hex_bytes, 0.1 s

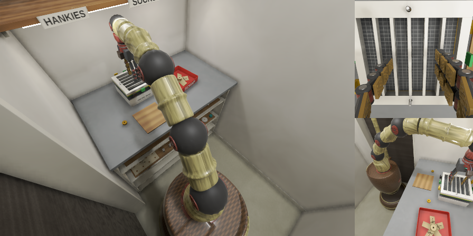R -271 565 751, 0 100 0, 68 0 -73, 71. Base. Camera 1512, 0 80 60, 100 0 0

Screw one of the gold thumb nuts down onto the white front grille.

88F8DB7FE8038006FF761800800800
